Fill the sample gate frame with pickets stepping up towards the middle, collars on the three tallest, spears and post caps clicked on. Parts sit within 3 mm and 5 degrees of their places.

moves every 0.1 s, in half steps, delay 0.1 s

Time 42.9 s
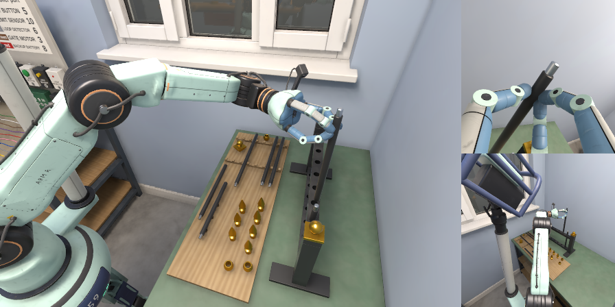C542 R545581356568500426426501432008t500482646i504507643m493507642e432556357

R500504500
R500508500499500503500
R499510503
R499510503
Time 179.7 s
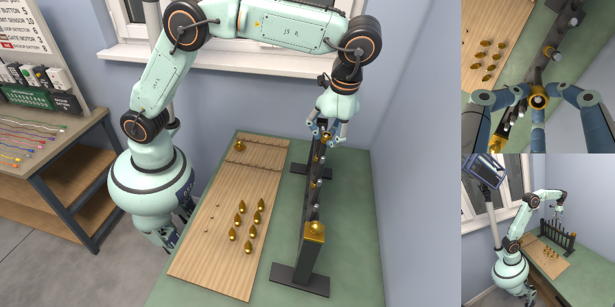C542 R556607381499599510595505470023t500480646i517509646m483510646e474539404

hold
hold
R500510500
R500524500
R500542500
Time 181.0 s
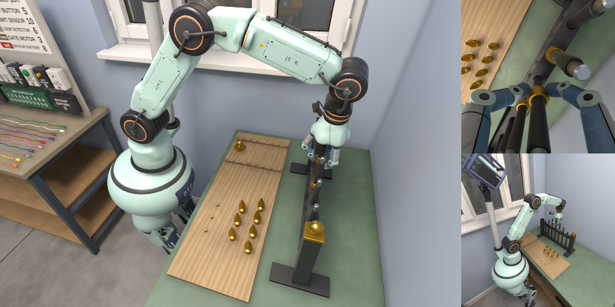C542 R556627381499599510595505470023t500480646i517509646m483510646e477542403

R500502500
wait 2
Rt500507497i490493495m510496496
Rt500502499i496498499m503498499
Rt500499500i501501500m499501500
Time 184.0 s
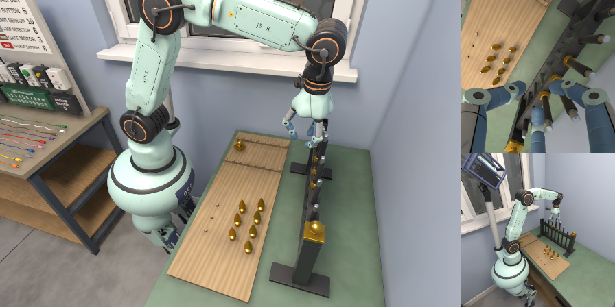C542 R541611385499600508596503471035t500474646i523512647m478513646e462531408

R447620505497502502500
R446622506495502503500
R442620508494500501500
R443618509495498499500
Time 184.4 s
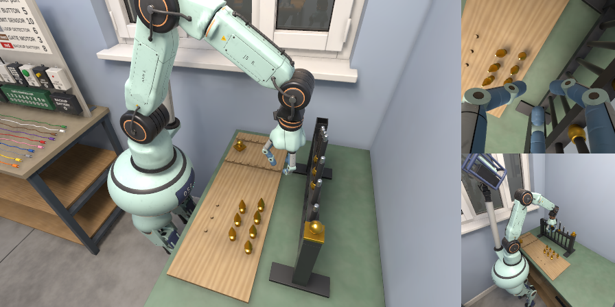C542 R529638386497600505595504470035t500474646i523512647m478513646e460530408

R445616508494496497500
R453610506495498496500
R465596506495498496500
R479566503
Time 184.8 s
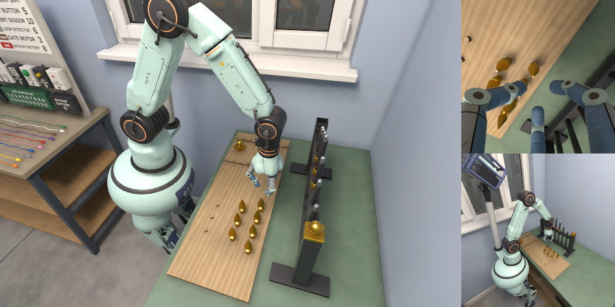C542 R518663387499600501596501471035t500474646i523512647m478513646e465533407

R492536502
R498514501
R500504500
hold
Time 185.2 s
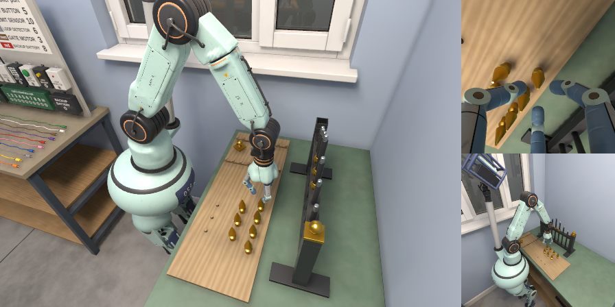C542 R516671388500600500596500472035t500474646i523512647m478513646e469536405

hold
R500508500
R500520500
R501532497
R501540497
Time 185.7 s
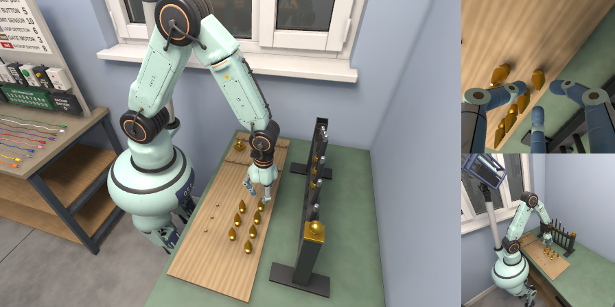C542 R516673388500600500596500472035t500474646i523512647m478513646e471537404

R501542497
R500538500
R500534500
R500532500
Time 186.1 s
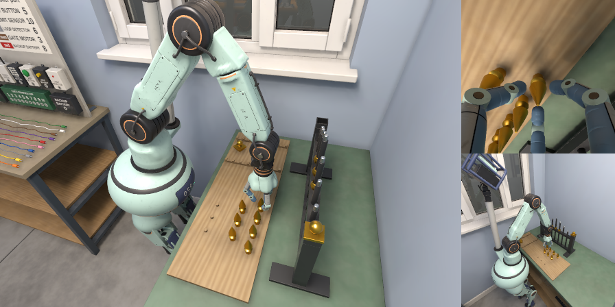C542 R516681387500600500596500472035t500474646i523512647m478513646e477542402

R500524500
R500516500
hold
hold
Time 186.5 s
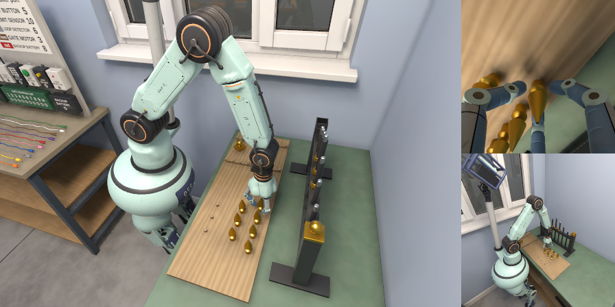C542 R516687387500600500596500472035t500474646i523512647m478513646e481545400

hold
R500500500t500504500i495498499m504498500
hold
Rt500504500i495498500
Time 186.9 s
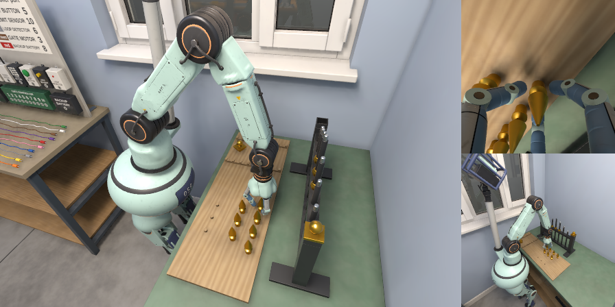C542 R516687387500600500596500472032t500476646i521512647m479512646e481545400

Rt500504500i496498500m504498500
Rt500504500i497498500m504498500
Rt500504500i496497500m504498500
Rt500504500i496498500m504498500
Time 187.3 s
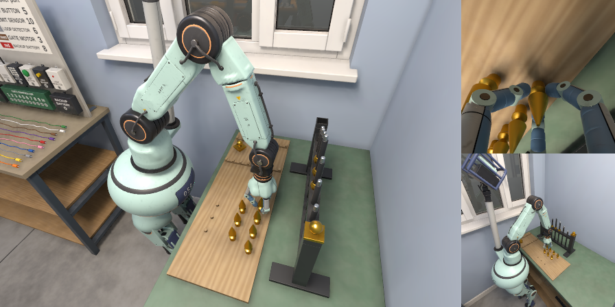C542 R516687387500600500596500472022t500481646i516509646m483510646e481545400

Rt500504500i496498500m504498500
Rt500504500i496498500m504498500
Rt500499500i500500499m504497500
Rt500505498i492496496m507496496
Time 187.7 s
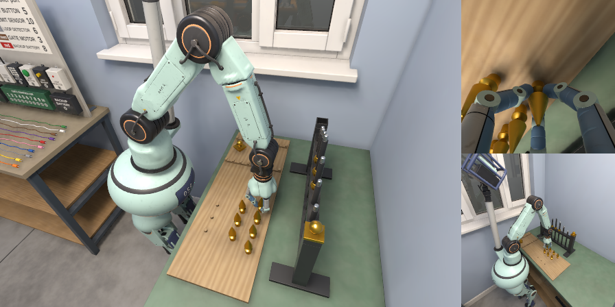C542 R516687387500600500596500472016t500484647i514508647m486508647e481545400

hold
Rt500507497i491495496m507496495
Rt500507497i491495496m508496496
Ri490494495m509495495
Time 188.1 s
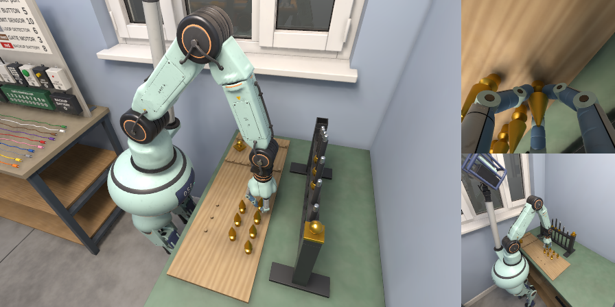C542 R516687387500600500596500472013t500485646i513507646m488507646e481545400

Rt500508497i489493495m510494495
Rt500509496i488493494m511493494
R500498500i488492493m512493493
R500492500t500510495i487491492m513492492
R503476501
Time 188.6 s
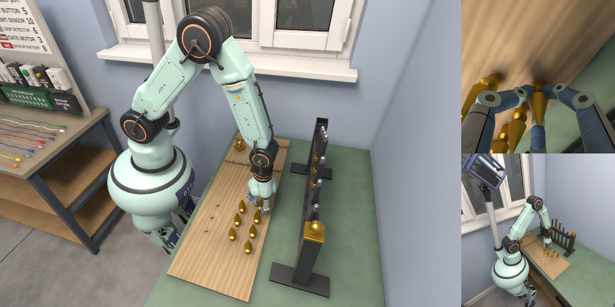C542 R516687387500600500596500472012t500486646i512507646m488507646e481545400

R507458505500498500500
R519436512501496502500
R532416523503494505500
R548400535503492505500t500511495i485491491m515492492
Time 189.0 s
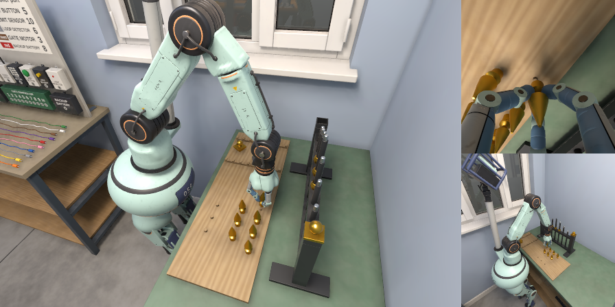C542 R518678388500600500596500473012t500486646i512507646m488507646e476540403

R560396544505490504500t500512494i483490490m517491490
R564392548505488504500t500514493i482489488m518490489
R565392550504488502500i481488487m519489487
R565390550503488501500
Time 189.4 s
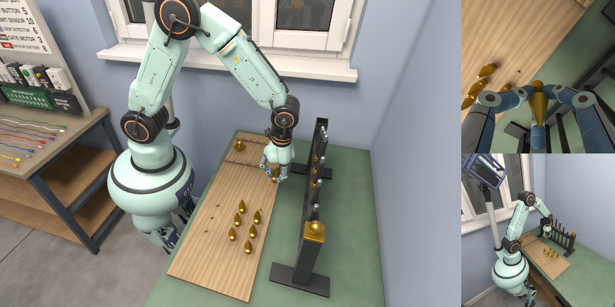C542 R530655397496600502598504481012t500486646i512507646m488507646e469534410

R564388551503488501500
R564390551503490501500
R568396551502490499500
R576406549501488493500
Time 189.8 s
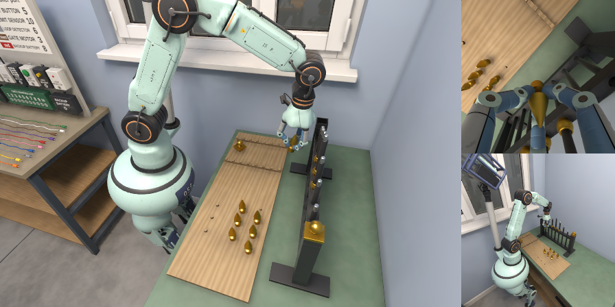C542 R543631409496600503599505489011t500486646i512507646m488507646e467533415

R586420546499486489500
R584448538498484488500
R574482529499486489500
R552506519500490491500
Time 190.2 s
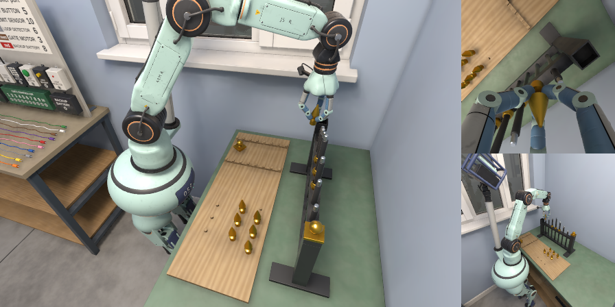C542 R561614418502600502600498499011t500486646i512507646m488507646e473537419

R526516508
R508514502t500512494i483490490m517491490
Rt500509495i486492492m514493492
hold
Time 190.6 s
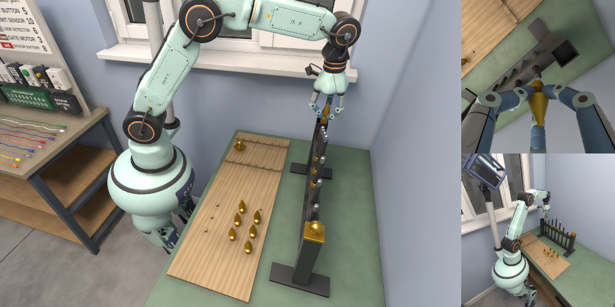C542 R568616421505600502600495504011t500486646i512507646m488507646e478540420

hold
R500502500
R500506500
R500510500
R501512502499500498500
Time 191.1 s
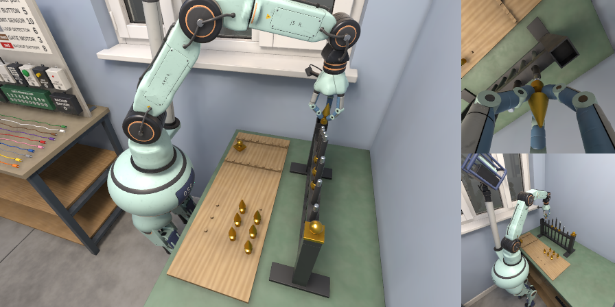C542 R568616421506600502600494504012t500486645i512507646m488507646e478540420

R501512502
R501510502
R500512500
R500512500
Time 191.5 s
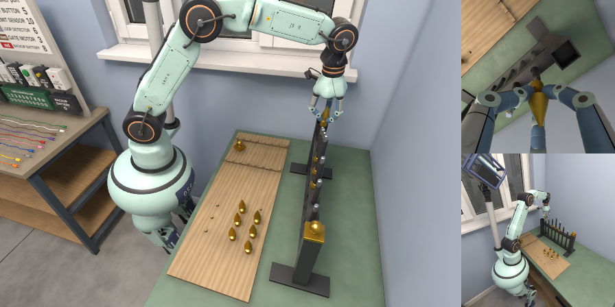C542 R568619421506600501600494504012t500486645i512507646m488507646e478540420

R500512500
R500510500
R500510500
R501512502
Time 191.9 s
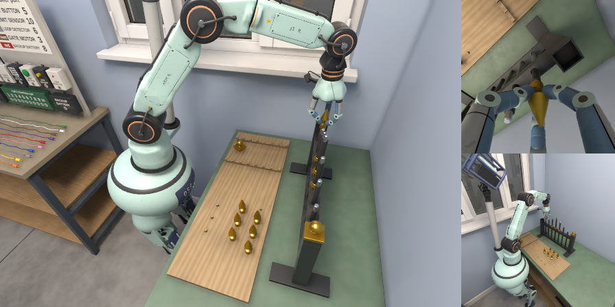C542 R568621421506600501600494504012t500486645i512507646m488507646e479540420

R501514502t500510496i485491491m515492492
R501516502t500511495i483490490m517491490
R500516500t500513494i481489488m519490488
R501518502t500514493i480488487m520490487
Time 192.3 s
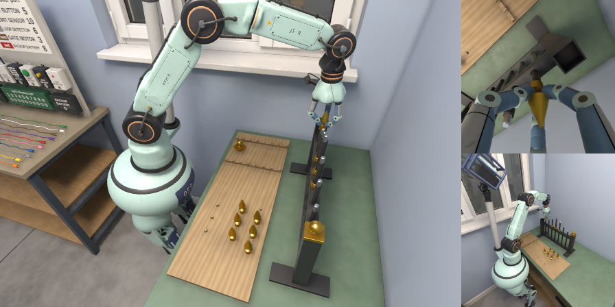C542 R568623421507600501600493504011t500486645i512507646m488507646e479541420

R501518502
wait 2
R501508502t500507497i490494495m510495495
R501504502t500499500i499500500m501500500
Rt500498500i502501500m498501500
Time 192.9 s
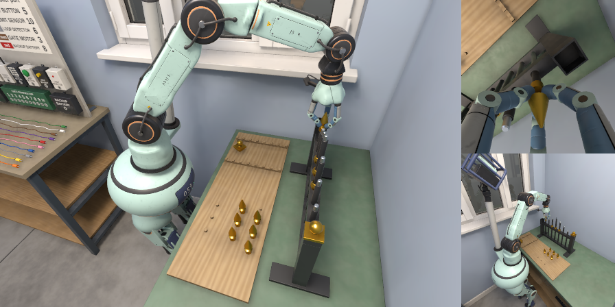C542 R568624421507600501600493504012t500486645i512507646m488507646e479541420

Rt500496500i504502500m496502500
R500504500t500489500i510506500m491505500
Rt500487501i511506500m489506500
Rt500488501i508505500
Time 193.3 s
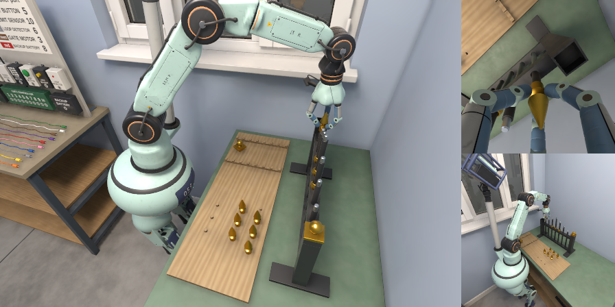C542 R568625421506600501600494504025t500479645i518510646m483510646e479541420

Rt500497501i503502500m496502500
hold
hold
R500488500
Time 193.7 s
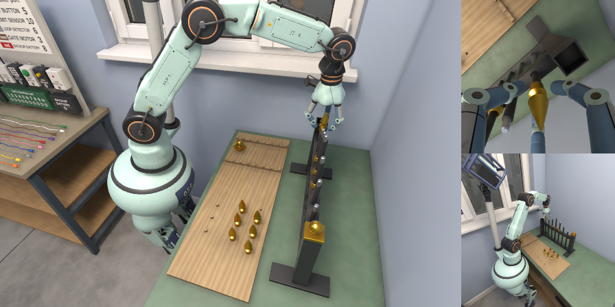C542 R568625421506600501600494504038t500473647i523514646m477513646e480541420

R500476500m501500501
R500460500
R502446499500502500500
R500436491503508498500
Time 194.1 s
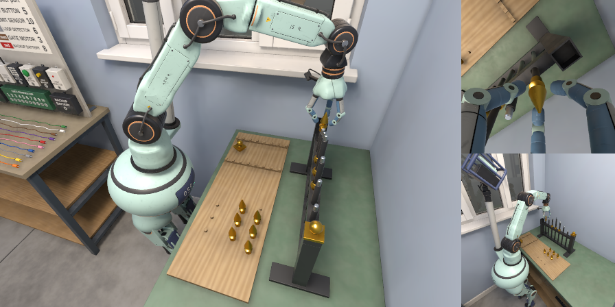C542 R568618421507600501600493504037t500474647i523513646m477513647e479540420

R498436480509520495500
R497444458516538491500
R495456438521552488500
R496468424527562487500
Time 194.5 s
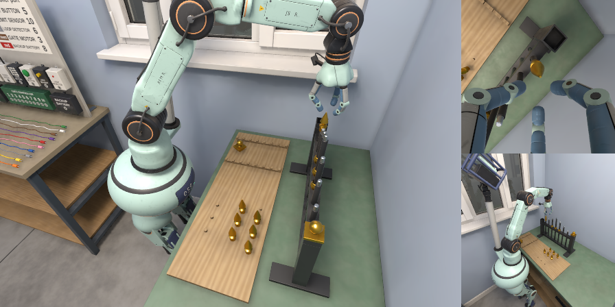C542 R568605415513599508598489482037t500474647i523513646m478513647e474537417

R497476414529566486500
R494484404527566487500
R492486397527566487500
R487488388523564484500
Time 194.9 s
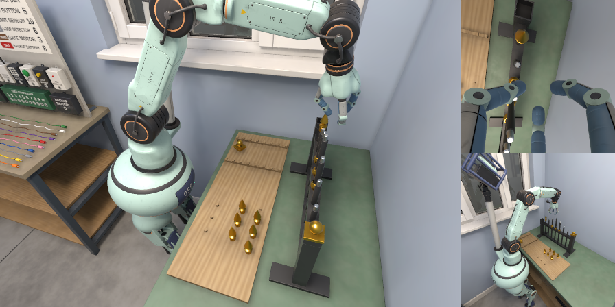C542 R567600396529594518575489435037t500474647i523513646m478513647e467533410

R478492381516562484500
R464498385506552487500
R451508390496540493500
R436524400486528499500
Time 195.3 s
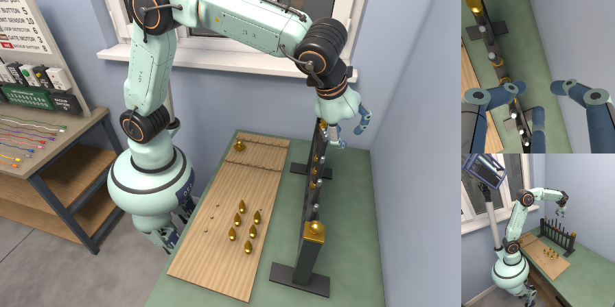C542 R562599370545588512541491409037t500474647i523513646m478513647e459530404

R426542415479514507500
R420560437477502516500
R416576453478494522500
R418588469483490526500
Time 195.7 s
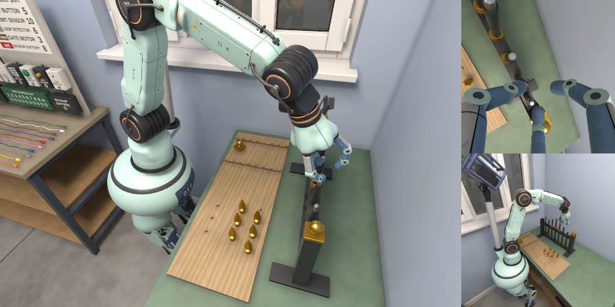C542 R545609352540591495533481408037t500474647i523514646m478513647e452528404

R420594481489488529500
R423600491495490528500
R424602495500492528500
R425606497503494526500
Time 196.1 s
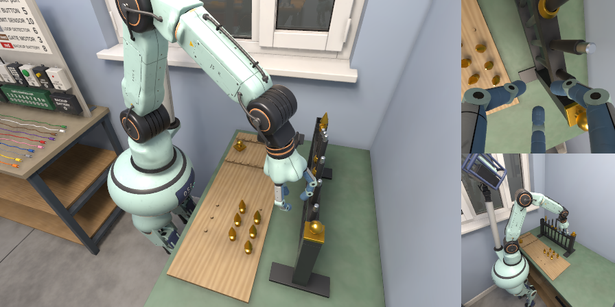C542 R527630348522597492544483412037t500474647i523513646m478513647e452529402

R428606499507498524500
R431608500507504521500
R434604501508508518500
R443596500507510512500
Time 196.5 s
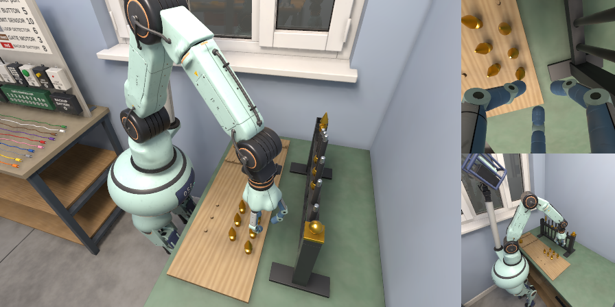C542 R511654348506600497545495411037t500474647i523513646m478513647e458533395

R454584496503510510500
R471558498501506506500
R488532500
R496512500
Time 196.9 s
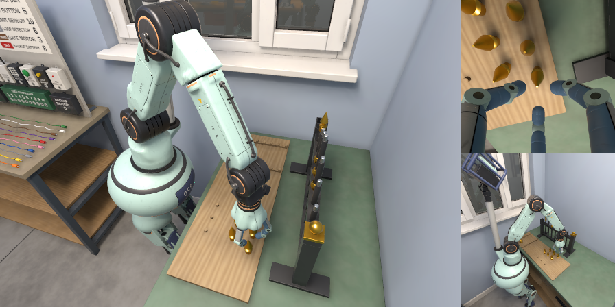C542 R503670348500600500541500409037t500474647i523513646m478513647e464539387

hold
R500500500
hold
hold
R500508500
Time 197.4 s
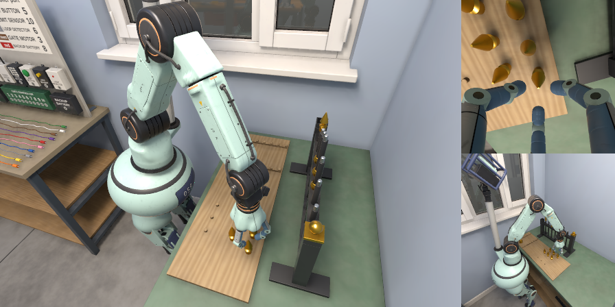C542 R502671348500600500541500409037t500474647i523513646m478513647e465539387

R500518500
R502532499
R501542497
R499542498
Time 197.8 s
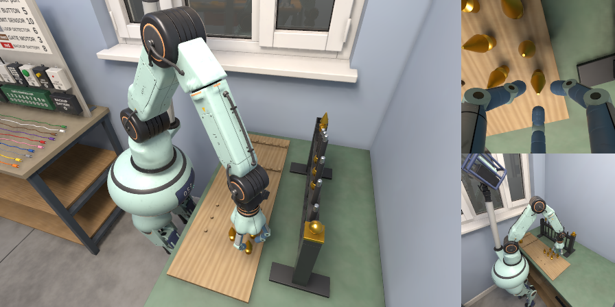C542 R502676348500600500541500409037t500474647i523513646m478513647e467541385

R500536500
R501534502
R500532500
R500526500
